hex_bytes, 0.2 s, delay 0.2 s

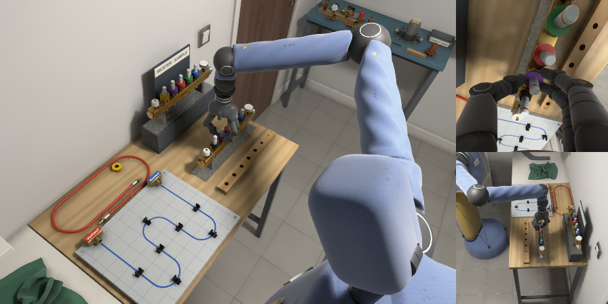R 65 989 966, 3 100 -2, 96 -3 -28, 24, tips 0 -23 174, 15 23 176, -15 23 176. Camera 1118, 7 75 66, 100 -9 0

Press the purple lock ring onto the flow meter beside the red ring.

8067FE787800800800F09800800800800800800800800800
